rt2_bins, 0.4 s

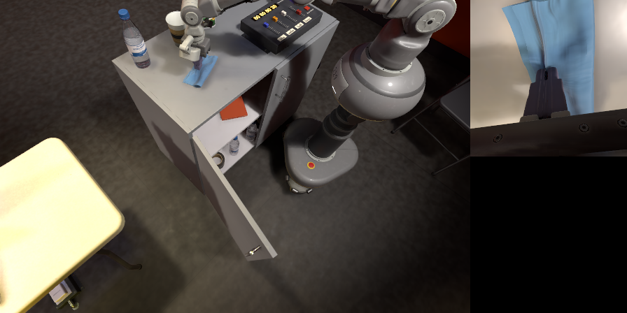R 719 -44 839, 2 -1 -100, -95 31 -2, 2. Camera 585 684 1536, -3 -42 -90, -100 -3 5

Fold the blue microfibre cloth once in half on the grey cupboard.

0 128 127 128 128 128 128 255
